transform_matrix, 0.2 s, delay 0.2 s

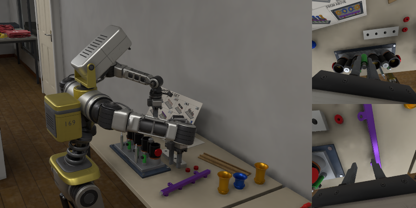R 396 -202 104, -10 -9 -99, 7 -99 8, 42. L 480 101 217, 0 0 -100, -40 -92 0, 17. Base. Camera -533 -1413 931, 53 79 -33, 83 -55 2
right matrix: 0.992 0.073 -0.104 0.396 0.063 -0.994 -0.092 -0.202 -0.110 0.085 -0.990 0.104; gripper: 0.042
left matrix: 0.915 -0.403 0.000 0.480 -0.403 -0.915 -0.002 0.101 0.001 0.002 -1.000 0.217; gripper: 0.017
base: 0.000 0.000 0.000

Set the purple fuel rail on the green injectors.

right matrix: 0.994 0.107 -0.018 0.429 0.107 -0.994 -0.013 -0.254 -0.019 0.011 -1.000 0.073
left gripper: 0.000
